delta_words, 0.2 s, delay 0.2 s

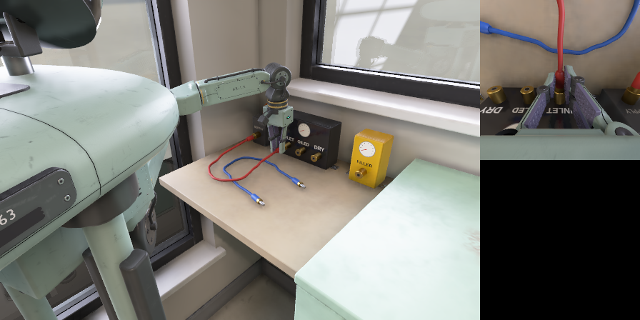R 113 463 932, 5 100 5, -70 0 71, 14. Base. Camera 519, -2 48 88, 100 5 0

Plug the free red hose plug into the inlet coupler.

R up 1 near 2 tipaway 0 close 14 B499500500
